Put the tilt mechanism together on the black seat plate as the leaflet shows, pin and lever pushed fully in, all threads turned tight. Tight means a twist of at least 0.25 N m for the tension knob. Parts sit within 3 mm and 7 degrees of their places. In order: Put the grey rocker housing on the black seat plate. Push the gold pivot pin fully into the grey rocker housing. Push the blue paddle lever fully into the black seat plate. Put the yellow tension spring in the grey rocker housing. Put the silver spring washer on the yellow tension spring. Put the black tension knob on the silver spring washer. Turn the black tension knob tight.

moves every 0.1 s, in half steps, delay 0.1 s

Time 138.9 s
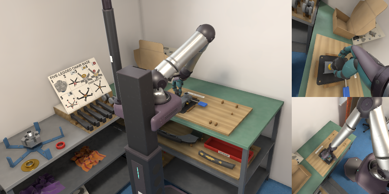C529 R536725668500600499454501589055t515512624i523582625m507582626r490540566l479539560e568603594

R505498498501360503500
R504498497501360503500
R503498499499362502500
R501498498499362502500
R501498498497360501500
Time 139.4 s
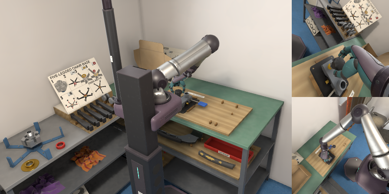C529 R537725668500600500401500511055t515512624i523582625m507582626r490540566l479539560e574619597

R501498498497360501500
R500498500497360501500
R500498500497384501500
R500496500497426501500
hold
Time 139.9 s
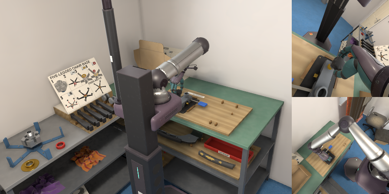C529 R537725668500600500432500426055t515512624i523582625m507582626r490540566l479539560e565627616

R501498498500490500500
hold
hold
R498498499500508500500t500506500i500494500m500494499
R499498497500520500500t500510500i500490500
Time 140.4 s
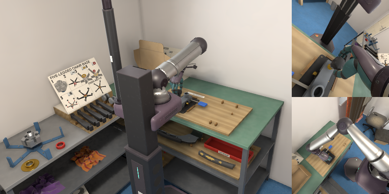C529 R537725668500600499439499421054t515512624i523581625m507581626r490540566l479539560e563628619

R499498497500556500500t500505500i500495500m500495500
R499500497501594498500t500499500i500501500m500496500
R499500497500624500500i500501500m500495500
R502498497500638500500t502507499i500496499m500498499
R502496497500642500500t502521497i499490499m499493498r500501498l500500498
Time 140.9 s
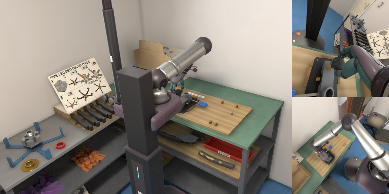C529 R537725668500600499408500462046t514515624i524577625m507575625r490540566l479539560e568626611

R502496497500642500500t503531492i499485497m499488496r500500497l501500497
R499496497502642501500t504532491i498485497m499487496r500500497
R499496497502642501500t505533491i498483497m500485496r500500497l501501497
R499496497502642501500r500500497
R499496497500642500500t505531492i499484497m500486496r500500497l500500498
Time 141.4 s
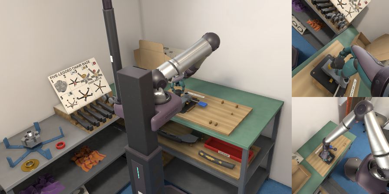C529 R537725668500600499417501556041t513518624i524574625m506574625r490540562l479540556e574615594

R499498497500642500500t505528493i499486497m499488496r500500497l500500498
R499498497501642498500t505524495i498489498m499490497l500500498
R499498497501642498500t506521496i498491498m500492498r500501497l500501498e415438574
R499498497499642497500t506519497i499492498m500493498l500501498
R499498497499642497500t506518497m500494498e405472596
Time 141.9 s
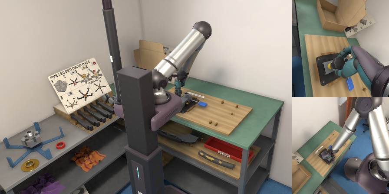C529 R537725668498600500502501600042t512517625i523574626m506573625r490541558l479541552e564600597

R500498496497642496500r499501499l500501499
R498498495497642496500t505521496m500493498e419506590
R497498496497642496500t505524495i499490498m500492498r500502499
R497498496497640496500t505526494i498489498m500491497
R497498498497640496500t505527494e463544566
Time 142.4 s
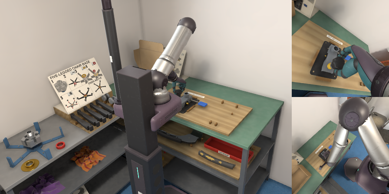C529 R538725668499600500585501552042t513517625i524574625m506573625r490542556l478542551e547597615

R497498498498642499500
R497498498498642499500t505526494
R497498498498642499500i499488498
R497498498498642499500
R498498499498642499500
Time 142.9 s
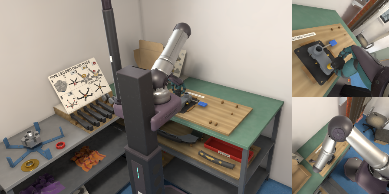C529 R537725668500600500590500457042t513517624i523574625m506574625r490543556l478542551e542607626

R498498499500642500500
R498498499500640500500
R500498500500640500500t505524494
R501498498499642502500
R501498498499634502500e567544467
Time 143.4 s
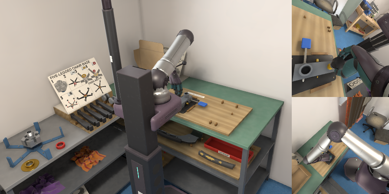C529 R537726668501600500514500401042t514518624i524574626m506574625r490543556l478542551e546618629

R501498498499598502500
hold
R501498498500522500500
hold
hold
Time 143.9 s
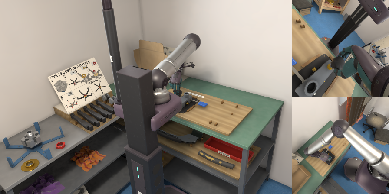C529 R537726668500600499462499408042t514518624i524574626m506574625r490543556l478542551e555623625

hold
R502498497500494500500t502512498i499493499m500495499
R502498497500480500500t500499500i500499500m500499500
R502498497502444501500t500498500i500502500m500502500
R502498497502406501500t500496500i500504500m500504500
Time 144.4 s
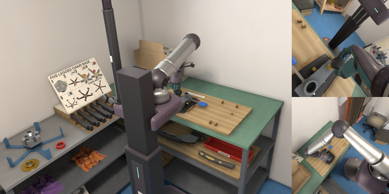C529 R537726668500600499467499406044t514516624i524575626m506574625r490543556l478542551e555623625

R501498498502376501500t500495500i500507500m500507500r500499502l500499501
R499498497500364500500t500496500m500506500r500497503l500500503
R499498497500360500500t501499500i500502500m500503500r500498506l500499503
R499496497500360500500r500499504l501498506
R499496497501358498500
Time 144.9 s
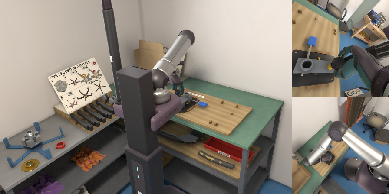C529 R537726668499600500550500414056t515511624i524582626m506582625r490540561l478541554e548618628

R499498497501358498500r500500502l500500503
R499498497501360498500l500500502
R499498497500360500500r500500502
R499498497500360500500r500500502e516448452
R497498496500360500500r500500502
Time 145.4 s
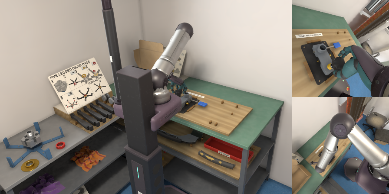C529 R538725668500600500600500495055t515512624i524581626m506582625r490540564l478539559e545607624

R497498496502360501500r500500502
R497498496502360501500e545464429
R498498495502360501500
R498498495501360503500e570490413
R498498495501360503500
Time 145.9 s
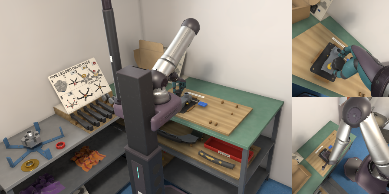C529 R537725669500600500558500581055t515512624i524581626m506582625r490540566l479539559e551598612

R498500495501360503500
R501500494502360501500
R506500494502360501500
R507498495502362501500e573572445
R507498495501362503500e556576474
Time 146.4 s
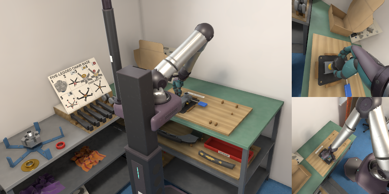C529 R536725668500600499463501593055t515512624i524581626m506582625r490540566l479539559e566602595

R505498498501362503500e540582506
R503498499501360503500
R503498499501360503500
R503498499499360502500
R503498499499362502500
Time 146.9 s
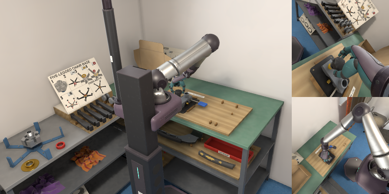C529 R537726668501600500402500520055t515512624i524581626m506582625r490540566l479539559e574617596

R500498500497362501500
R500498500497362501500
R497496501497368501500
R497496501497404501500
hold
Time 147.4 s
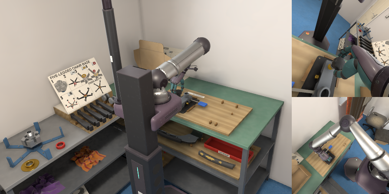C529 R537725668500600500428500431055t515512624i524581626m506582625r490540566l479539559e566627614

hold
R501500498500496500500
hold
hold
hold
R499498497500506500500t500510500i500490500m500490500
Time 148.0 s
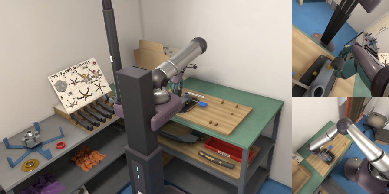C529 R537725668500600499439499421055t515512624i524581626m506582625r490540566l479539559e563628619

R499498497500520500500t500508499i500496499m500496499r500500499
R499498497500556500500t500504500i500496500m500497500r499500500
R499498497500594500500t500505499i500495499m500497499
R502498497500624500500t502517497i499489498m500491498r500500498l500500498
R502498497500636500500t503529493i498485497m500486496r500500497l501500497
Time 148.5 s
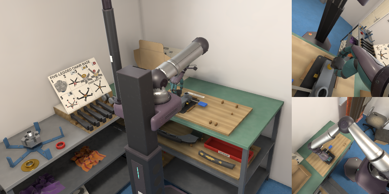C529 R537726668500600499422500438045t514516624i524576626m506576625r490540566l478539559e566627615

R502496497500642500500t505532492i498484497m500487496
R501496498500642500500t505532492i498483497m500486496r500500497l501501497
R500496496500644500500t506532491r500500497
R500498496502642501500t506531492i498484496l500500498
R500498496502642501500t506529493i498485497m499488497r500501497l500500498
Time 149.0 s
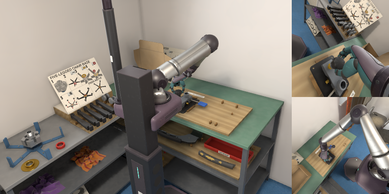C529 R537726668500600499404501529041t513518624i524574626m506573625r490540561l479540555e574617597

R500498496502642501500t506526494i498487497m499489497l500500498
R497498496500642500500t506524495i499488498m500491498r500501497l500501498
R497498496500642500500t505522496i499489498m500492498l500501498
R497498496501642498500t505520496i499490498m500493498r500501498e417440575
R497498496499642497500t505520496i499491498l500501499
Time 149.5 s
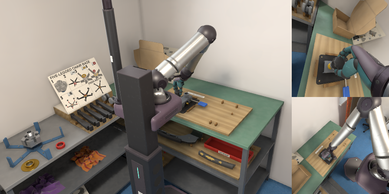C529 R537726668499600499473501596042t513517624i524573626m506573625r490541557l478541552e567603594

R498498495499642497500t506519496m500494498r500501499e409472596
R498498495499642497500t506520496m500493498r499502499
R497498496499642497500t506524495i499490498m500492498e425508589
R497498496497642496500t506527494i499488497m500491497
R497498496497642498500t506528493m500490497
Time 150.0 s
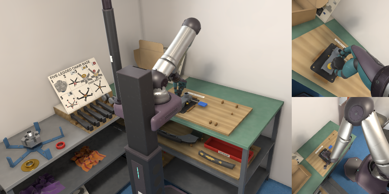C529 R538726668499600501566500575042t513516624i524573625m506573625r490543556l478542551e551597612

R497498498497642498500i498488497
R497498498498642499500e477552558
R497498498498642499500t506527494
R497498498498642499500
R498498499498642499500
